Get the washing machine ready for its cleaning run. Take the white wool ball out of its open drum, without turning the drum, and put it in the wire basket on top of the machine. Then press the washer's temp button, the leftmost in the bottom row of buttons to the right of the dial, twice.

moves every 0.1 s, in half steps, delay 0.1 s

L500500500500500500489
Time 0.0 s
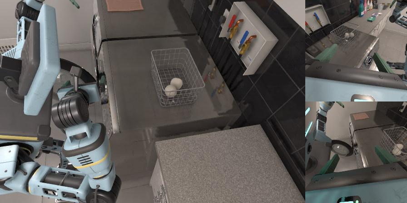C555 R455637364493544589598486515110e478680283 L434632485570543442429527435110e347665497

R500500494 L505510494500502500500
R499502483500502500500 L516524485500504503500
R498506469500506500500 L526540475498506506500
R497506458500508500500 L531556466496506507500
R496506449501508498500 L531572461496508507500
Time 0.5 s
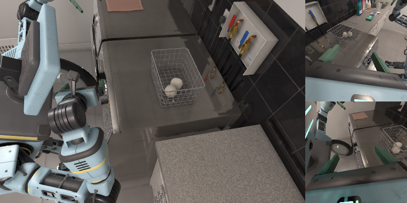C555 R455638358496544590598485511110e477681277 L439641480566544439426524437099e349669499

R497508442501510498500 L526582457496508507500
R497510436498510499500 L521592454495508509500e564618515
R495510435498510499500 L512594455495508509500e561626505
R495508435500512500500 L501598462494504510500
R495508435501512498500 L493598462495504509500
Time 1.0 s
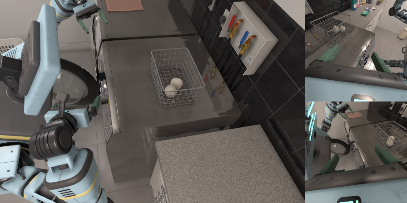C555 R454640341506544590599484501110e472684263 L444665469559546433421515441099e363699501

R495508435500510497500 L486598464495502509500
R495508435498510499500 L480596465495502509500
R495510435500510500500 L476596466495500509500
R495510435500510500500e473518458 L472596468496500507500
R495508435498510499500e476518464 L469596471495498506500
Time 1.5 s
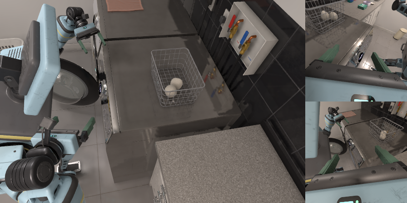C555 R452642324515543589598483492110e465689250 L438691460555547431420507441099e362727491

R495508435498512499500 L468596473495496506500
R497508442500510500500e462514455 L465594473495496506500
R496508449500508500500e455516448 L464594472495496506500
R497506461500506500500e460510458 L465594473496494505500
R498504472498506499500 L465594473498494506500
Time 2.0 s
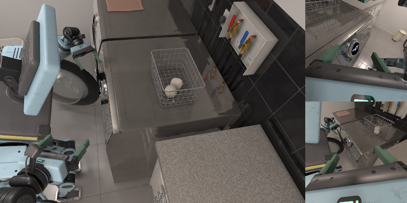C555 R451644309523543587597482483110e455693238 L429716452557545431423500437099e350748471

R499502483 L468594473498492506500e419530420
L471596472497490503500e414520416
L471596472497490503500e429522402
L475596471499490502500
L481598470499488502500
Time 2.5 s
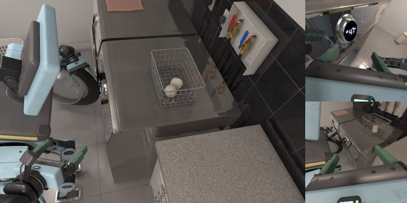C555 R451645307524543587597482482110e454693237 L421742445561545435429497430099e331756445

L485598469500486503500
L492590469502486501500
L499582470502488501500
L502568476502490501500e493502428
L504550480501492498500
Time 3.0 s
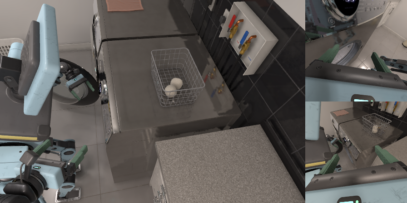C555 R451645307524543587597482482110e454693237 L420764437568546443437497422099e324757420

L503530487501494498500
L501514496
hold
hold
hold
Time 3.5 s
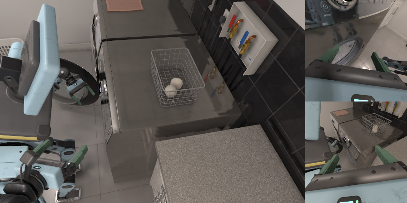C555 R451645307524543587597482482110e454693237 L420769436570545445439497420099e324756416

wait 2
R502504501e494506495 L500504500e493502508
R502512501e489514488 L500512500499500502500e484502515
R500520500e486520485 L498520499e480506520
R500528500e486526485 L499528502e482512518
R501536498502500501500e488534487 L499536502e483520517
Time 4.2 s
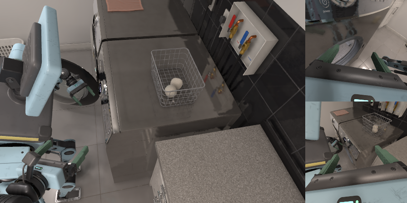C555 R451648307524543587597482482110e451697234 L420772436570546445439496421099e321758420

R501540498e488540487 L500540500e484524515
R500546500e489544488 L500546500e485526514
R499554502e491550489 L500552500502500501500e487526512
R502552501e492548491 L500550500e491526511
R503540500e494538492 L500542500e492526509
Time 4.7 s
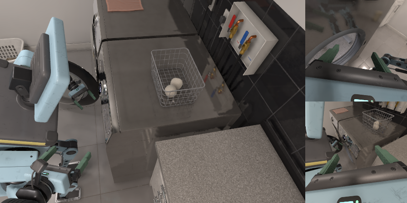C555 R451661307524543587597483482110e449710231 L420784436570546445439496420099e318765423

R500536500e495532493 L500538500e493526508
R500540500e497536495 L499540502e495526506
R500540500e497536495 L500538500e495526506
R500538500e498534496 L500536500e495526506
R500536500e500534494 L500536500e495528506
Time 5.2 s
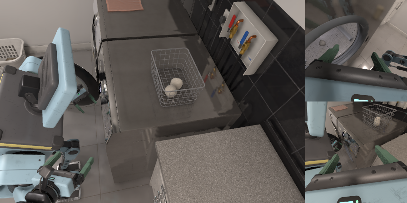C555 R452671307524543587597483482110e448719230 L420795436570546445439496420099e316772425

R500540500e500538494 L500542500e496530505
R501542498e498538493 L500542500e496530505
R501544498e500540494 L500544500e498530506
R500542500e500540494 L500542500e498530506
R502544501e501540496 L502544501e498530506
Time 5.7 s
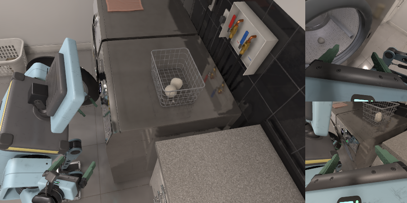C555 R452682307524543587597482482110e447730228 L420806436570546445439496420099e315780427

R502544501499500502500e501540496 L502542501e498530506
R500542500e501538496 L500542500e497530503
R500540500e500536494 L500538500e497530503
R500538500e500536494 L500538500e497530503
R500542500e501540496 L500542500e497530503
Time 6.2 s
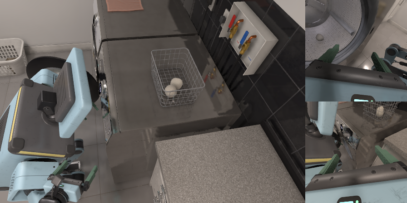C555 R452694307524544587597483482110e448740227 L420817436570546445440496420099e315788428

R500540500e500540494 L500542500e499530504
R500542500e501540496 L500542500e499530504
R500538500e498538493 L500538500e499530504
R500542500e500542494 L500542500e500530503
R500540500e500538494 L500540500e500530503
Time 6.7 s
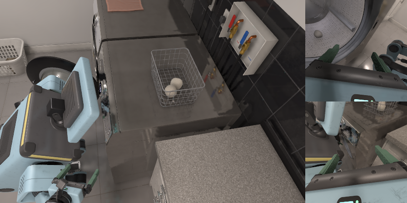C555 R452705307524543587597483482110e448751226 L420828436570546445439496420099e315796429

R500540500e500540494 L500540500e500530503
R500540500e498540496 L502540501e500530503
R500538500e498538496 L500538500e502528501
R498538499e500538497 L500538500e500526500
R497536500501500498500e501536498 L500536500e500524500
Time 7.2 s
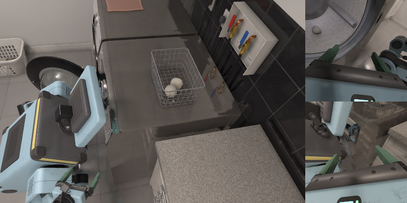C555 R452715307524543587597483482110e447761225 L420839436569546445439496421099e315804429

R497534500e501536498 L500534500e500524503
R498536499e500534497 L500536500501500498500e500524503
R498532499e492530493 L500534500e499524502
R498526499e490522494 L500526500e500518503
R497518500e495516496 L500518500e499510504
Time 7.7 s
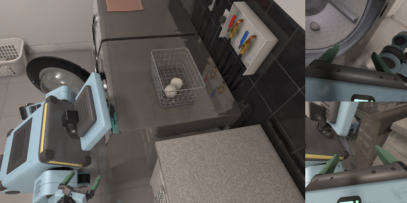C555 R451724307524543587597482482110e446769223 L420848436570546445440497420099e315810430

R499512502e500512500 L500512500e499504504
R500508500e500506500 Le499500504
Re500504500
hold
R500500500
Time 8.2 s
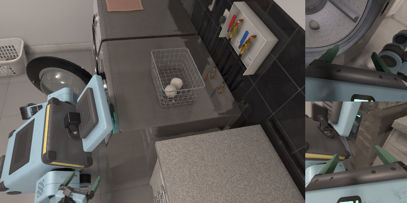C555 R451727307524543587597482482110e446771223 L420850436570546445440497420099e315810431

hold
L504504501
L521512503500496500500
L541520504502492501500
L560526507503490503500
L573530510505488504500
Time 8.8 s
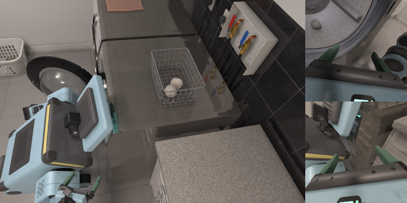C555 R451727307524543587597482482110e446771223 L428854437572547449443497418099e319816434

L586532513506484505500
L595532515508482507500
L598528518509482508500e577572511
L597526520509482508500e587572503
L597524522509482511500e593568498
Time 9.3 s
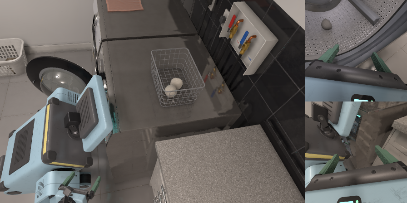C555 R451727307524543587597482482110e446771223 L453862441576554464457500410099e338835438

L598524524509482511500
L597522525509482511500
L594522525508482512500
L596520527508484512500
L594522528508486512500e612528498
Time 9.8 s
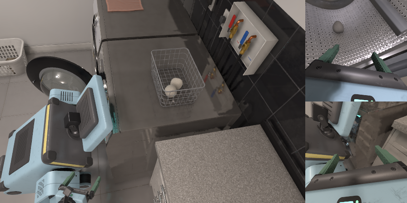C555 R451727307524543587597482482110e446771223 L479868448574564480471503404099e366848439

L593524530507486514500
L590526530505488512500
L590528530504490511500
L585532530502490510500
L574532527503494508500e581492504
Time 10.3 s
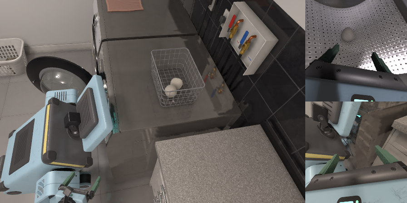C555 R451727307524543587597482482110e446771223 L504875456568573490481505402099e394850441

L559530524502496507500
L544524519
L529518512
L513510506
hold
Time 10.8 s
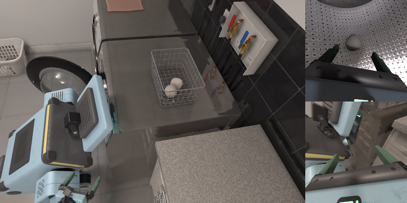C555 R451727307524543587597482482110e446771223 L515881460566575492483505402099e405848442

L500500500
hold
L503504500
L516518503
L530534505
L543546505
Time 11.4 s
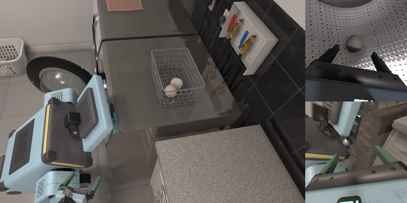C555 R451727307524543587597482482110e446771223 L518885461566575492483505402099e408847443

L547550503
L543546500
L533538499
L524528500
L516518500
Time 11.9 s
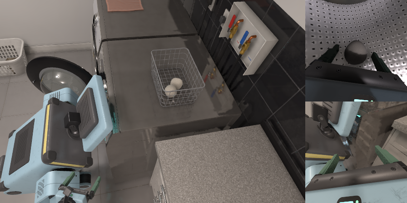C555 R451727307524543587597482482110e446771223 L528896461566575492483505402099e419843443

hold
L501502498
L500500500500500500460
L500500500500500500460
L500500500500500500460
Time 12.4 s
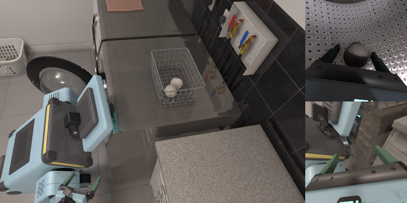C555 R451727307524543587597482482110e446771223 L529897461566575492483505402081e421842443

L500500500500500500461
hold
hold
hold
hold
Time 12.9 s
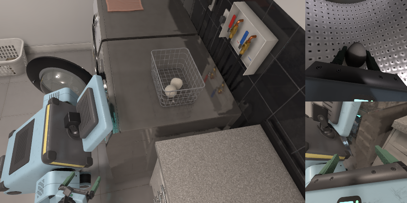C555 R451727307524543587597482482110e446771223 L529897461566575492483505402052e421842443

hold
hold
hold
L488488495500500503500
L475474492498500506500e478512492
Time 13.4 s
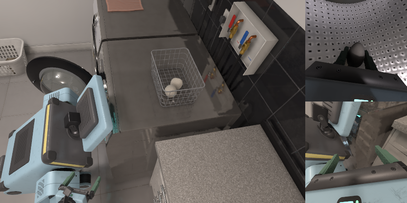C555 R451727307524543587597482482110e446771223 L529896461565575492483505402045e420843443

L461462487498502506495e465516491
L451454484498502506500e456518494
L434448475495502506500e441522495
L420444471495504506500e431522494
L411448469495506503500
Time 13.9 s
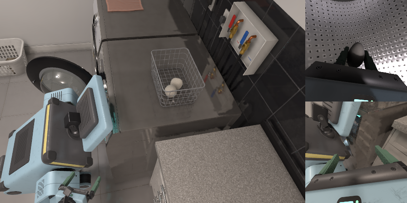C555 R451727307524543587597482482110e446771223 L513884455561578489481501402044e406848440

L408452469493506502500
L407458467492506501500
L405462469490508499500e416506491
L403466469491510498500e413502488
L401468471490510497500e407496492
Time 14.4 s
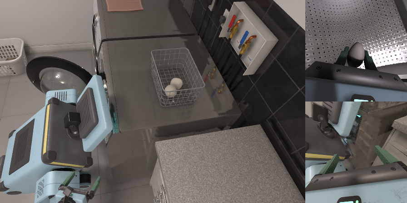C555 R451727307524543587597482482110e446771223 L488872447560577479474494403044e383850439

L399470474490510497500e405490495
L397472475490512497500e403482496
L398474478490516497500e402476500
L398474481489518498500e404468502
L395476484489518498500e402460503
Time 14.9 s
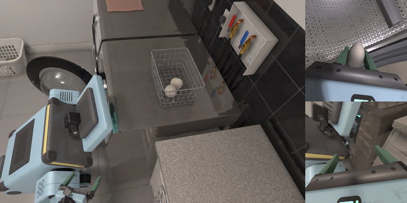C555 R451727307524543587597482482110e446771223 L460865441559573466463487408044e357845438

L394476488489520498500e404452505
L392474494489522498500e410446507
L393474498487524500500e418444509
L405476503489524501500e431446512
L417480508492522501500e447450515
